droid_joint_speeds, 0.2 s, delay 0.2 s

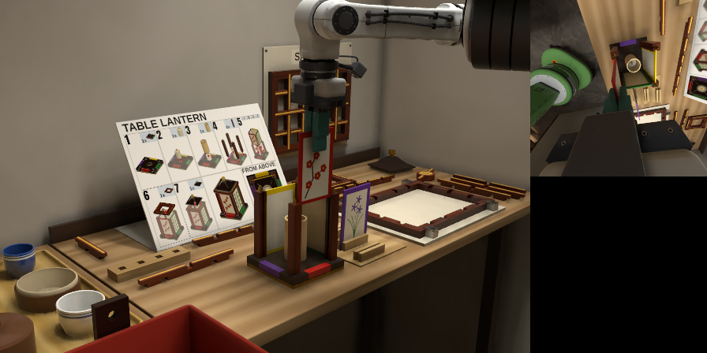R joints 110 87 -89 137 88 -92 -21, 580 -305 269, 1 0 -100, 74 -67 1, 6. Torso joints 515. Base. Camera 529 757 511, 13 -95 -28, -99 -14 0

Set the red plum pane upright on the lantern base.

[0.01, -0.18, -0.29, -0.02, -0.33, 0.07, -0.02, 1.00, 0.000, 0.000, 0.000, 0.00]
